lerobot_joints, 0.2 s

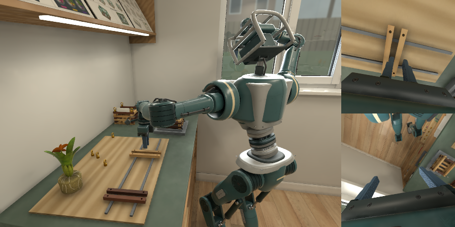R joints 161 39 -113 98 -34 109 -123, 302 -183 457, 0 0 -100, 0 100 0, 110. L joints 78 109 -89 119 -92 79 66, 263 497 67, 0 0 -100, 82 -57 0, 24. Torso joints 383. Base. Camera -574 776 550, 84 -43 -34, -46 -89 -2
{"right_j1.pos": 160.9, "right_j2.pos": 39.1, "right_j3.pos": -112.8, "right_j4.pos": 97.7, "right_j5.pos": -34.2, "right_j6.pos": 108.7, "right_j7.pos": -123.1, "right_grip.pos": 100, "left_j1.pos": 77.8, "left_j2.pos": 108.7, "left_j3.pos": -89.3, "left_j4.pos": 118.9, "left_j5.pos": -92.0, "left_j6.pos": 78.7, "left_j7.pos": 65.8, "left_grip.pos": 22, "t1.pos": 382.8, "forward.pos": 0.0, "left.pos": 0.0, "turn_left.pos": 0.0}

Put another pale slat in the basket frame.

{"right_j1.pos": 160.9, "right_j2.pos": 39.0, "right_j3.pos": -112.8, "right_j4.pos": 97.7, "right_j5.pos": -34.2, "right_j6.pos": 108.7, "right_j7.pos": -123.1, "right_grip.pos": 100, "left_j1.pos": 76.2, "left_j2.pos": 108.0, "left_j3.pos": -91.6, "left_j4.pos": 118.5, "left_j5.pos": -93.5, "left_j6.pos": 75.3, "left_j7.pos": 66.3, "left_grip.pos": 22, "t1.pos": 382.8, "forward.pos": -0.1, "left.pos": 0.0, "turn_left.pos": 0.0}
